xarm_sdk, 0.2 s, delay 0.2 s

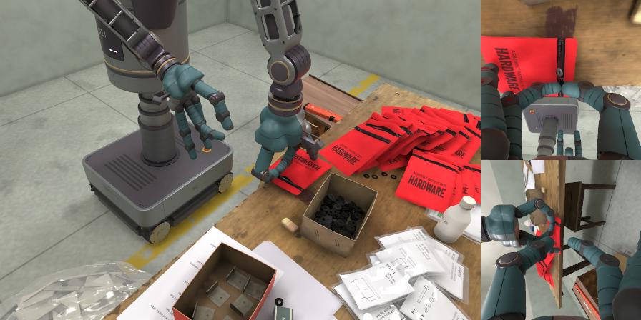R 195 610 89, -3 88 -47, 1 -47 -88, 29, tips 0 -30 232, 37 164 207, 0 28 235, -37 164 206. L 175 813 16, -6 1 -100, 100 -3 -6, 0, tips 0 16 209, 37 -141 224, 0 -12 211, -37 -129 230. Camera 825 1182 691, -60 -47 -65, -65 76 5
right.set_servo_cartesian([195.0, 610.1, 88.9, -117.9, 0.2, 1.9])
right.set_gripper_position(123)
right.move_thumb(0.0, -29.7, 231.5)
right.move_index(36.8, 164.0, 206.6)
right.move_middle(0.0, 27.8, 234.5)
right.move_ring(-36.8, 164.0, 206.3)
left.set_servo_cartesian([174.6, 812.9, 16.4, -176.5, -0.2, 88.1])
left.set_gripper_position(0)
left.move_thumb(0.0, 16.4, 208.9)
left.move_index(36.8, -141.4, 224.3)
left.move_middle(0.0, -12.0, 211.5)
left.move_ring(-36.8, -129.5, 229.7)

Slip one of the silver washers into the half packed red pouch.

right.set_servo_cartesian([194.9, 609.9, 88.9, -118.0, 0.1, 1.8])
right.set_gripper_position(124)
right.move_thumb(0.0, -29.9, 231.5)
right.move_middle(0.0, 28.2, 234.0)
left.set_servo_cartesian([172.4, 813.1, 33.8, -177.6, 0.3, 88.1])
left.move_thumb(0.0, 12.2, 206.1)
left.move_index(36.9, -130.5, 229.9)
left.move_middle(0.0, -5.2, 207.9)
left.move_ring(-36.9, -124.5, 232.6)
